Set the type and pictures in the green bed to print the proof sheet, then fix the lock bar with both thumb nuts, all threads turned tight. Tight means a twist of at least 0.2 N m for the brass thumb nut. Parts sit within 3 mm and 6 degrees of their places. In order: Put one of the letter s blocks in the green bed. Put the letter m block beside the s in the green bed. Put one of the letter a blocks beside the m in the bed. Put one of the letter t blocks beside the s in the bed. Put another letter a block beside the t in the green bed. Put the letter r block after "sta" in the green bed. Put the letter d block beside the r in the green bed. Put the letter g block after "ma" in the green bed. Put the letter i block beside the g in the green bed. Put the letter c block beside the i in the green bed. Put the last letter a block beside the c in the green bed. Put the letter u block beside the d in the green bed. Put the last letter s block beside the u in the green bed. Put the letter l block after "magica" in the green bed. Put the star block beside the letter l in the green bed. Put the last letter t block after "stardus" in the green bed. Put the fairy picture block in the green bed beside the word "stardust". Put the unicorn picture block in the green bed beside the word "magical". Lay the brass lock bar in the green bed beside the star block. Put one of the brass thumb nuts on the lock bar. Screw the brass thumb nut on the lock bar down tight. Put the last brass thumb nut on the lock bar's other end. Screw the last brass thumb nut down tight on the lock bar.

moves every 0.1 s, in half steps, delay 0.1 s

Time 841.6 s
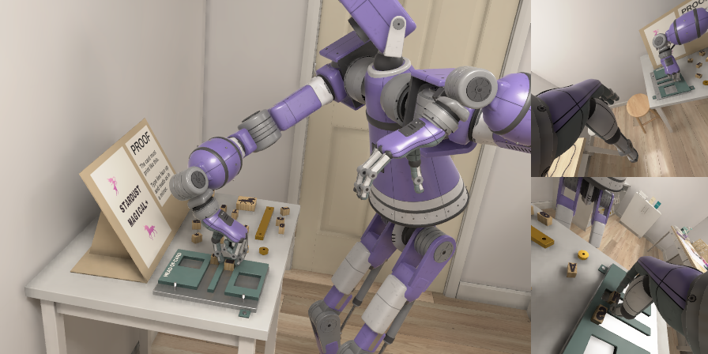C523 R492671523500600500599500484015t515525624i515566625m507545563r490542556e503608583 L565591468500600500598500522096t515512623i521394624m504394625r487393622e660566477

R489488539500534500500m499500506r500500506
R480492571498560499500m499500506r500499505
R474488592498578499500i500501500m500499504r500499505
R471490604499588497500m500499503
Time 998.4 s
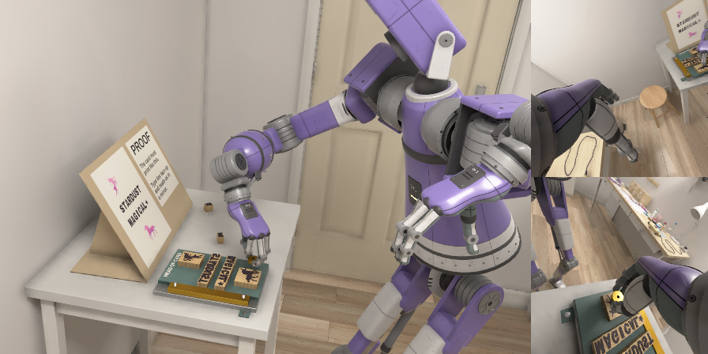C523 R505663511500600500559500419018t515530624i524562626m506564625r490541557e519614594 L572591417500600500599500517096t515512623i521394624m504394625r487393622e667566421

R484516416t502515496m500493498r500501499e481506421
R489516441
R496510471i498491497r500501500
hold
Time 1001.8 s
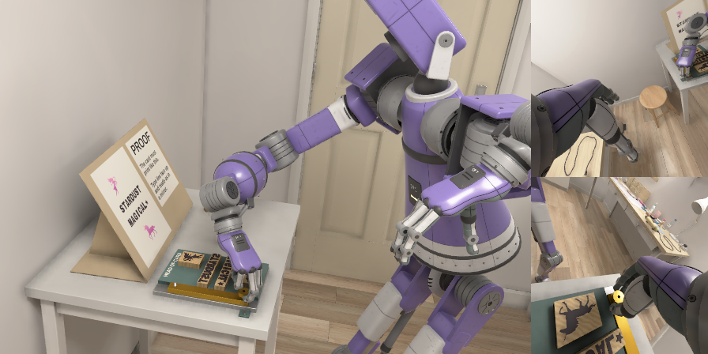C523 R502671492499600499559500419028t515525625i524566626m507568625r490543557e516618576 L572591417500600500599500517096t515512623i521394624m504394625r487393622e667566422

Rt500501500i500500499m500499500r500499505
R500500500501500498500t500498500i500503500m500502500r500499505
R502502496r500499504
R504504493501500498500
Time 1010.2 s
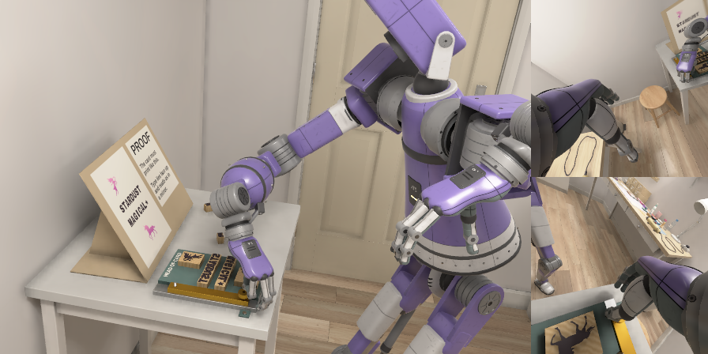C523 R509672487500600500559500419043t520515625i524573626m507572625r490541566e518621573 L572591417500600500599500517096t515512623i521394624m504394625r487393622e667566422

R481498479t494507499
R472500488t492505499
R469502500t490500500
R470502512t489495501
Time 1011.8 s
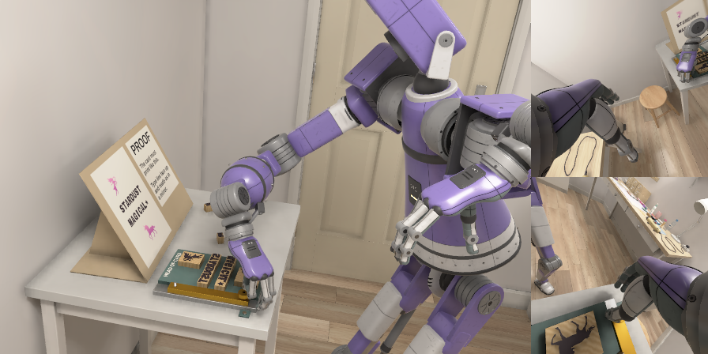C523 R509672487500600500559500419044t520513625i524573626m507572625r490541566e518621573 L572591417500600500599500517096t515512623i521394624m504394625r487393622e667566422

R483500476t494511499
R474498485t492514499
R470498494t486516498
R469498500t482516498
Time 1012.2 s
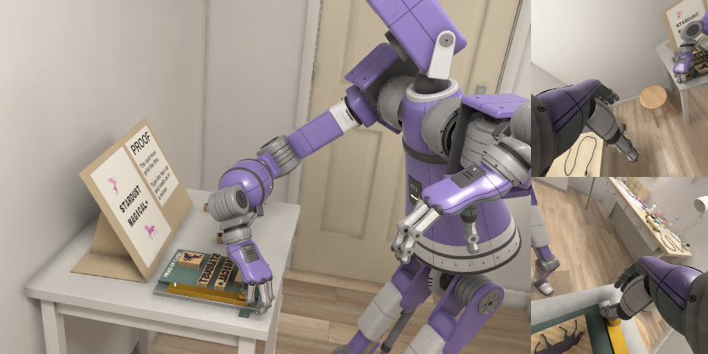C523 R508672485500600501558501419044t531514625i524573626m507572625r490541566e517620569 L573591418500600500599500517096t515512623i521394624m504394625r487393622e667566422

R470500505t479512498
R471500513t478502500
R484504523t480492501
R497504528t487485502
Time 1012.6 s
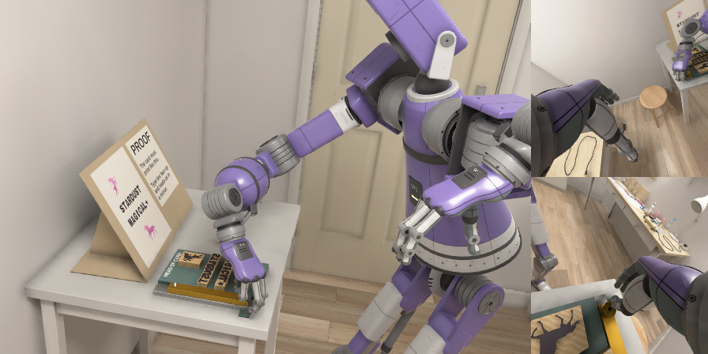C523 R504672485500600500558500419018t516540620i524573626m507572625r490541566e516619570 L573591417500600500599500517096t515512623i521394624m504394625r487393622e667566422

R501504530t493481503
R496504531t500480504
R494504526t506482504
R496502513t510490503
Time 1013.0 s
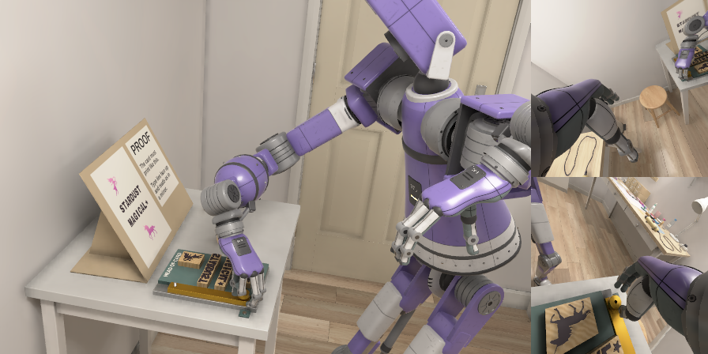C523 R503672490499600500559500419033t500525622i524573626m507572625r490541566e517619574 L572591417500600500599500517096t515512623i521394624m504394625r487393622e667566421

Rt510500502
Rt509504501
Rt505505500
R502500496
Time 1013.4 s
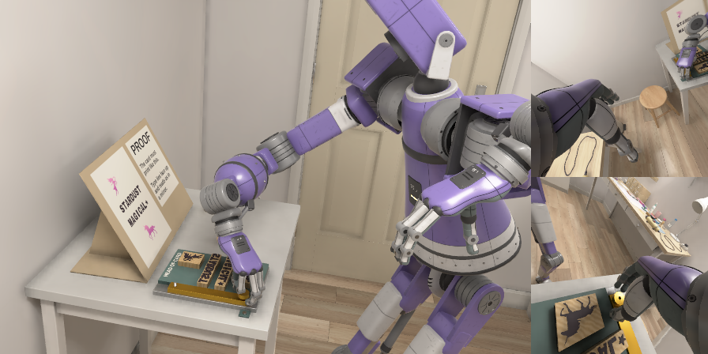C523 R503672492500600500559500419039t513518625i524573626m507572625r490541566e517619575 L572591417500600500599500517096t515512623i521394624m504394625r487393622e667566422

R503500490
R510500489
R520500492
R526500493t501502500
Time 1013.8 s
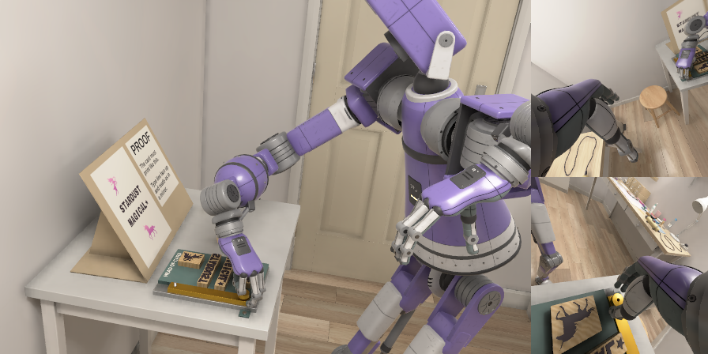C523 R504672490500600500559500419038t514520625i524573626m507572625r490541566e517620574 L572591417500600500599500517096t515512623i521394624m504394625r487393622e667566422

R525500490
R524500483t502508499
R519500476t501510499
R508498470t499511499
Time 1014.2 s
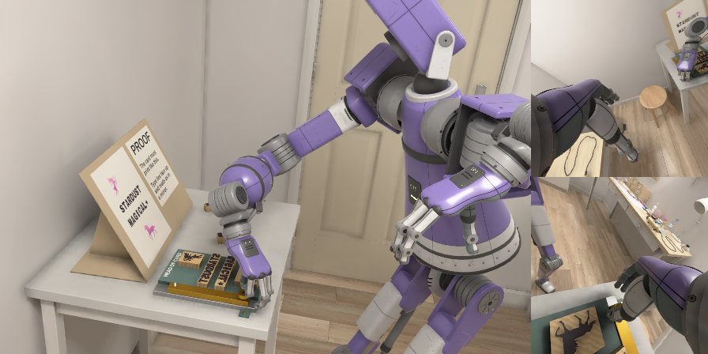C523 R508672489500600500559500419043t517514625i524573626m507572625r490541566e518621574 L572591417500600500599500517096t515512623i521394624m504394625r487393622e667566422

R495498469t496511499
R484498474t493513498
R475498483t491516498
R471498490t486518497
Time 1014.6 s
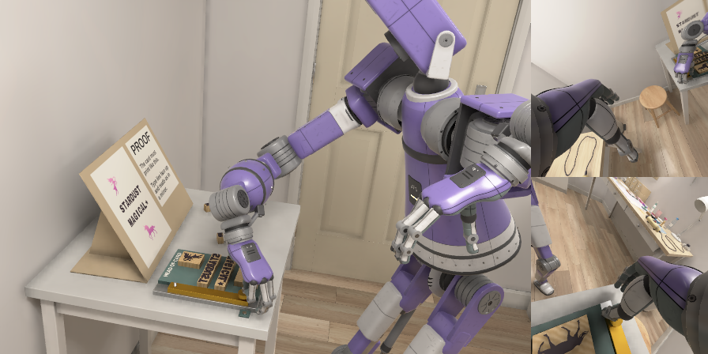C523 R509673485500600501558501419045t527513625i524573626m507572625r490541566e518621570 L573591418500600500599500517096t515512623i521394624m504394625r487393622e667566422

R469498496t482518497e489488495
R471498504t479516497
R474498507t473515497
R479498510t471511497
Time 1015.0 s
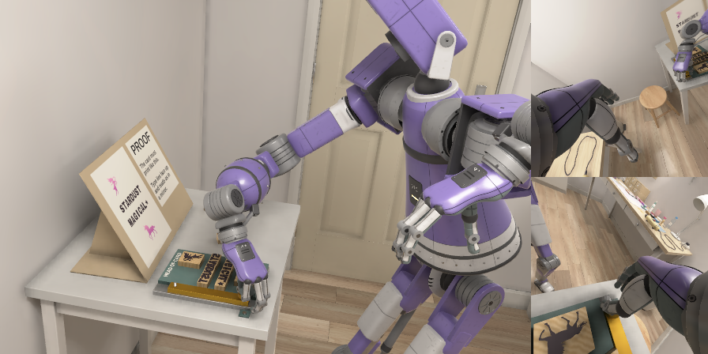C523 R506673486501600501558501419034t533524623i524573626m507572625r490541566e516620570 L573591418500600500599500517096t515512623i521394624m504394625r487393622e667566422

R488498512t470505497
R487498513t470501498
R480496513t474496499
R478496509t474494499
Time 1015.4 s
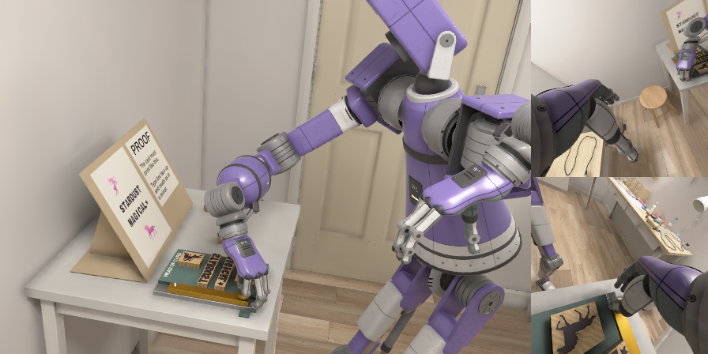C523 R506673490500600501558500419024t523534622i524573626m507572625r490541566e517620574 L573591417500600500599500517096t515512623i521394624m504394625r487393622e667566422

Rt478497497
Rt491498498
Rt511495503
Rt516495504
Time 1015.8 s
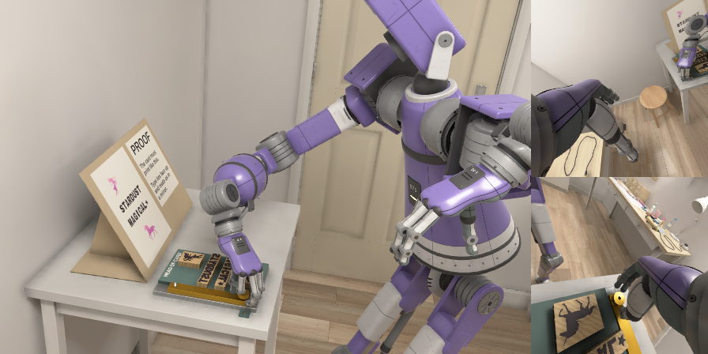C523 R503672491500600500559500419031t496526620i524573626m507572625r490541566e516619575 L572591417500600500599500517096t515512623i521394624m504394625r487393622e667566421

Rt516497503
R497500501t508502501i500496500m500497500
R495498502t504506499i500496499m500497499
R492498503t503517497i499492498m499493498r500500498
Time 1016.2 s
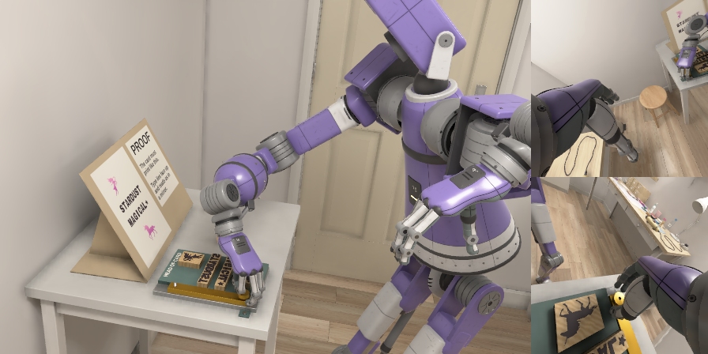C523 R503672491500600500559500419035t514522624i524572626m507572625r490541566e517619575 L572591417500600500599500517096t515512623i521394624m504394625r487393622e667566422

Rt501504499i500497499m500498499r500499500
Rt501509498i499494499m500495499r500500498
Rt499494501i500504501m500502501r500500501
Rm500497501r500500501
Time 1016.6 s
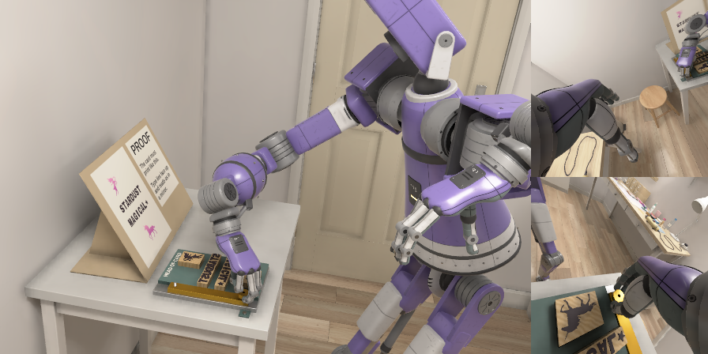C523 R502672492500600500559500419021t516530623i523565624m506567624r490540564e516619575 L572591417500600500599500517096t515512623i521394624m504394625r487393622e667566422

Rt500504499i500499500m500499500r500500501
Rt502521494i499489498m500491497r500500498
Rt504534486i498482494m499486493r500500497
Rt503529488i499487495m499487494r500500497
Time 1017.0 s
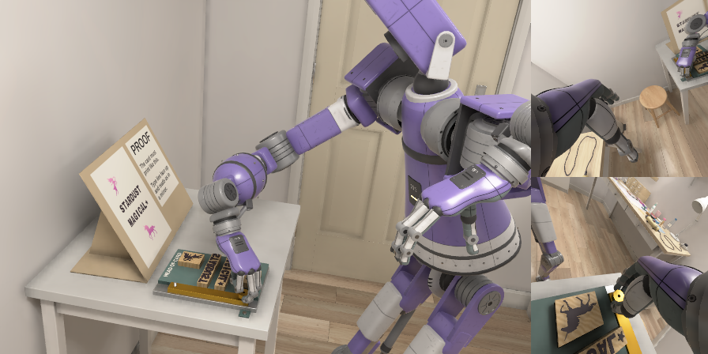C523 R502672492500600500559500419019t516531623i523564625m506565624r490540564e516619575 L572591417500600500599500517096t515512623i521394624m504394625r487393622e667566422

Rt502522492i499489497m499489496r500500497
Rr500500497
Rt502525490i498488496m500488495
Rt502527489i498487496m500488495r500501497
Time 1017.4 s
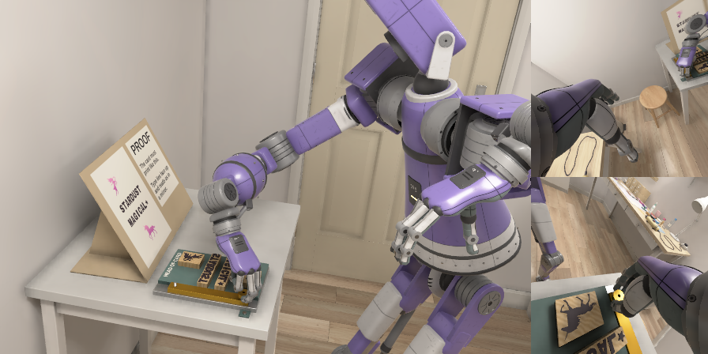C523 R502672492500600500559500419017t516532623i524564625m505564624r490540560e516619575 L572591417500600500599500517096t515512623i521394624m504394625r487393622e667566422

Rt502529488i498485495m500486494
Rm500486495r500501497
R500500500500516500500r500501498
R500500500500540500500
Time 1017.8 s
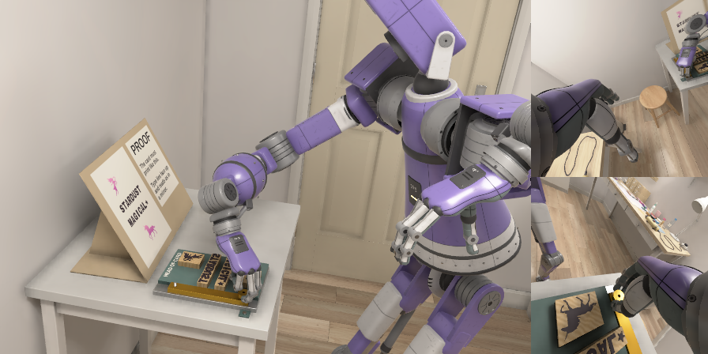C523 R502672492500600500558500419017t515531623i524563625m506564624r490542557e516619575 L572591417500600500599500517096t515512623i521394624m504394625r487393622e667566422

R500500500500560500500
R501500498500568500500
R501500498498572499500t505526490i498489496m500488494r500501499
R501500498498572499500t506529488i497487496m500486494
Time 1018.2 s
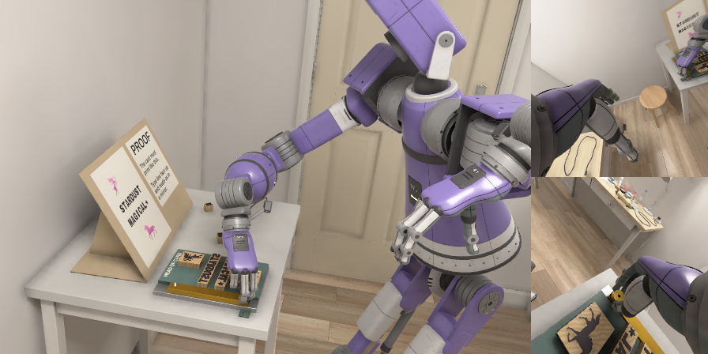C523 R502672492500600500519500402017t513531623i524562624m506564625r490542556e520621583 L573591417500600500599500517096t515512623i521394624m504394625r487393622e667566422

R501500498500568500500t506533486i497485495m499484493
R501500498500560500500t506534484i497484494
R500500500500550500500
R498500499500542500500t506534484
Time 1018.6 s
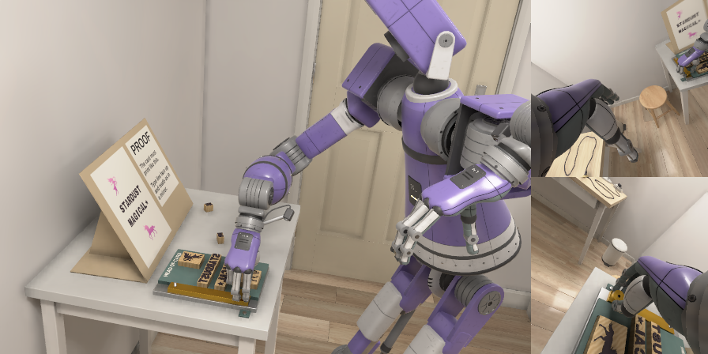C523 R502672492500600500473500404016t514532623i524563625m505563625r490543556e526626587 L573591417500600500599500517096t515512623i521394624m504394625r487393622e667566422

R498500499500536500500t505530487i497486495m500486494
R499500497500534500500t505531487i497485495
R498500499502534501500t506534484i497484494m500485493
R500500500502534501500
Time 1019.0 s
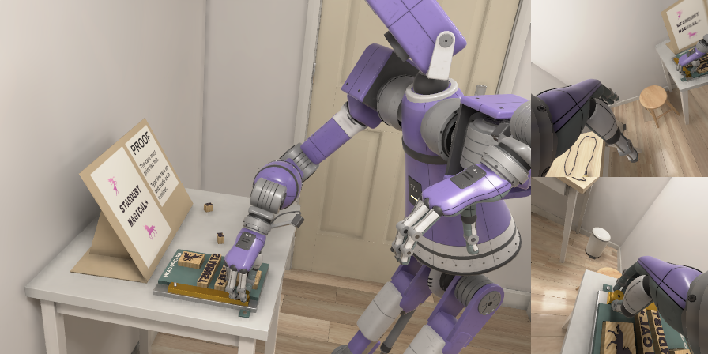C523 R502672492500600500449500414017t515531623i523563625m505563625r490543556e531631586 L573591417500600500599500517096t515512623i521394624m504394625r487393622e667566422

R500500500500534500500i498483493
R498500499500534500500t505534484
R500500500500534500500
R501500498502534501500
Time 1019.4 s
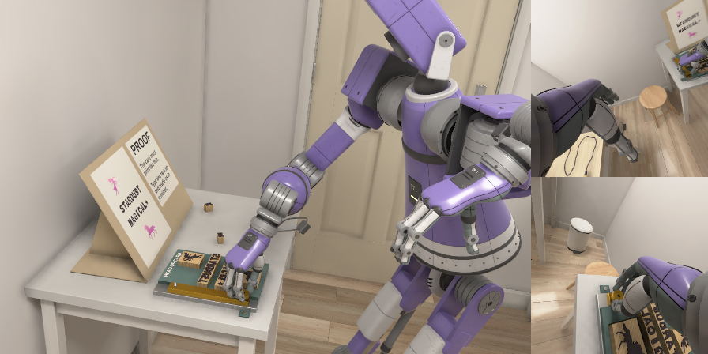C523 R502672492500600499429500429016t515532623i524563625m505563624r490543556e536635582 L573591417500600500599500517096t515512623i521394624m504394625r487393622e667566422

R499500497502532501500
R498500499500532500500
R500500500500534500500e515512474
R500500500502534501500
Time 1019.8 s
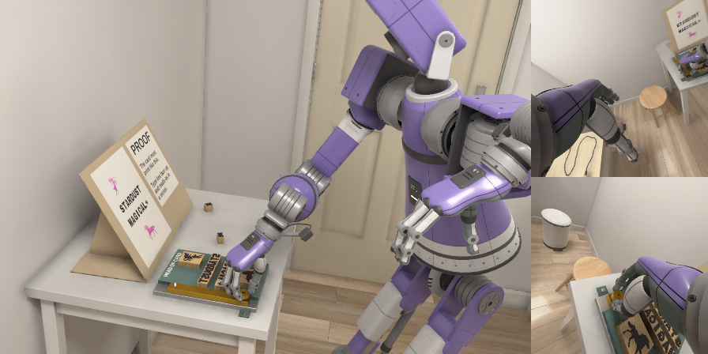C523 R502672492500600499415500448016t515532623i524562625m505563625r490543556e541639577 L573591417500600500599500517096t515512623i521394624m504394625r487393622e667566422

R498500499502534501500
R500500500500534500500
R500500500500532500500
R498500499500534500500
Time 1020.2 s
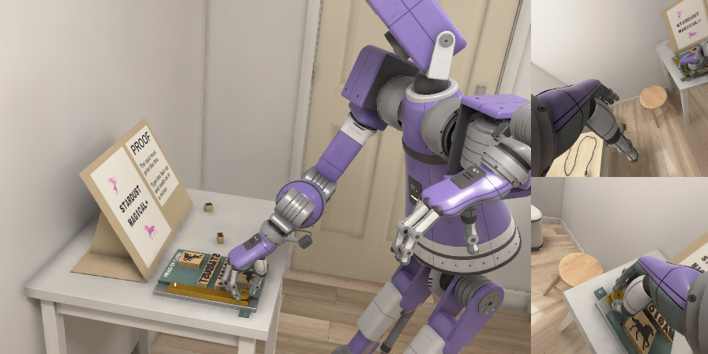C523 R503672491500600500405500470016t515532623i524563625m505563625r490543556e544641571 L573591417500600500599500517096t515512623i521394624m504394625r487393622e667566422

R498500499500534500500
R500500500502534501500
R500500500502534501500e508502466
R498500499500532500500
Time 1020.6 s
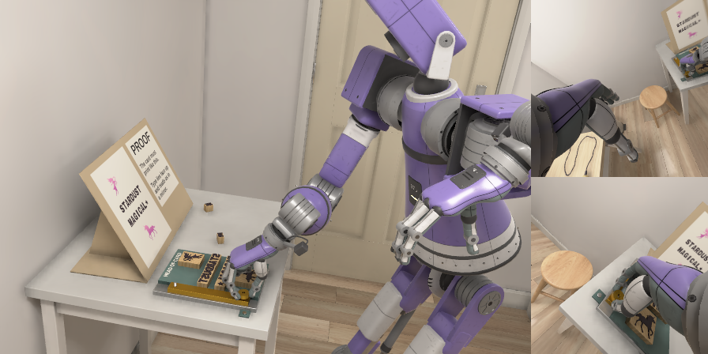C523 R503672491500600500400500494016t514532623i524562625m505563625r490543556e548643564 L573591417500600500599500517096t515512623i521394624m504394625r487393622e667566422

R498500499500534500500
R500500500500534500500
R500500500500534500500
R500500500500534500500t507531486i496485494m500486494
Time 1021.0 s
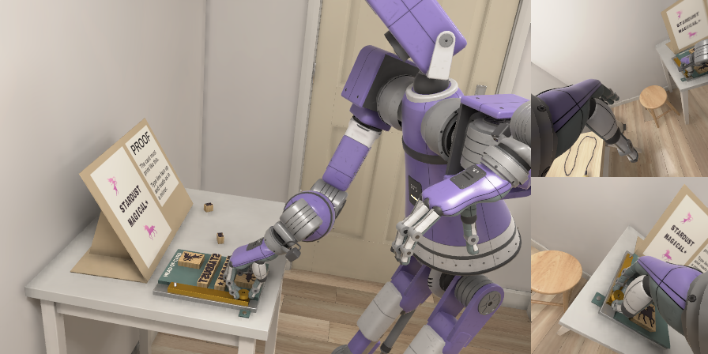C523 R502672491500600500402500518016t514532623i525562625m505563625r490543556e550644557 L573591417500600500599500517096t515512623i521394624m504394625r487393622e667566422

R500500500500526500500t508534484i496483493m500485493
hold
hold
Rt507533486i498484494
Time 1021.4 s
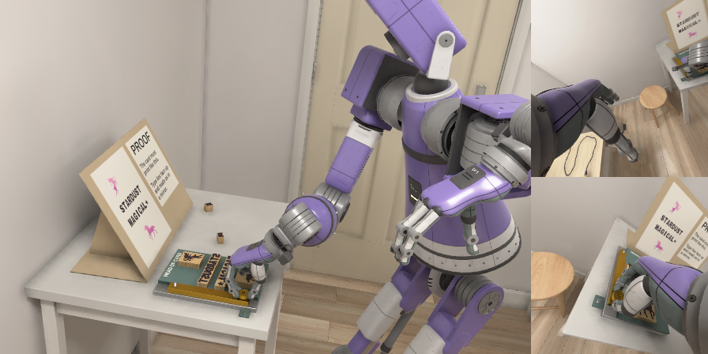C523 R502672491500600500405500532016t514532623i523563625m505564625r490543556e552643552 L572591417500600500599500517096t515512623i521394624m504394625r487393622e667566421

Rt503516494i499492497m500493497
Rt500499500i499500500m500500501
Ri499501500m500501500
Rt500499500i499501500m500501500
Rt500499500i500502500m500502499
R500500500t501497500i500503500m500503500
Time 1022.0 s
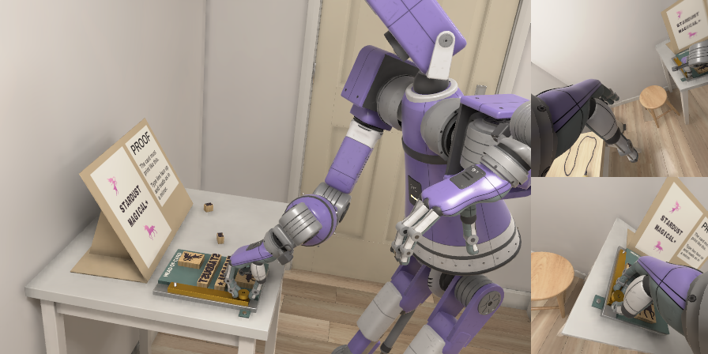C523 R502672491500600500405500532021t513529624i523565625m505566625r490543556e552643552 L572591417500600500599500517096t515512623i521394624m504394625r487393622e667566422

Rt501492500i500507500m500506500r500498504
Ri500507500m501505500r500497506
Rt501496500i500503500m501503500r500498508
hold
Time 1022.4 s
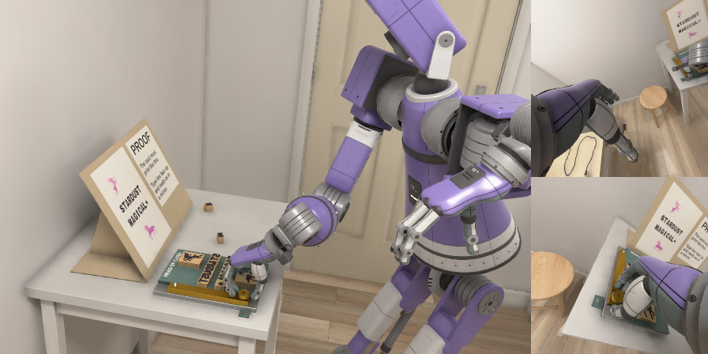C523 R502672491500600500405500532034t514522624i523572625m506571625r490541560e552643552 L572591417500600500599500517096t515512623i521394624m504394625r487393622e667566422

Rt501500501r500500504
hold
Rr500500502
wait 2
R500500500500490500500
